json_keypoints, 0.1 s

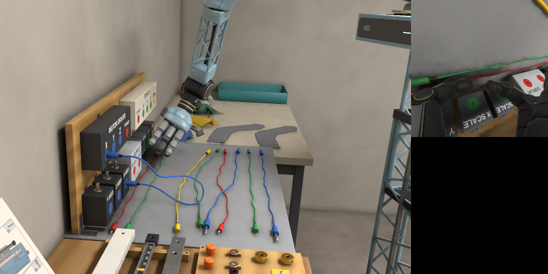R 778 -246 27, 54 28 -79, 8 92 38, 24, tips 0 -24 158, 30 124 157, 0 22 160, -30 124 157. Base. Camera 880 1143 529, -18 -94 -30, -98 18 4
{"arm": {"points": [713.6, -279.9, 122.1, 776.3, -265.8, 18.5, 779.8, -225.7, 35.2], "thumb": [0.0, -24.5, 157.8], "index": [30.3, 124.2, 157.1], "middle": [0.0, 22.3, 159.8], "ring": [-30.3, 124.5, 157.1]}, "base": [0.0, 0.0, 0.000]}

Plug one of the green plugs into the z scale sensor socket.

{"arm": {"points": [698.7, -275.5, 116.4, 761.7, -261.6, 12.9, 765.2, -221.7, 29.5], "thumb": [0.0, -24.6, 157.8], "index": [30.3, 124.5, 156.8], "middle": [0.0, 22.9, 160.1], "ring": [-30.3, 124.4, 157.2]}}
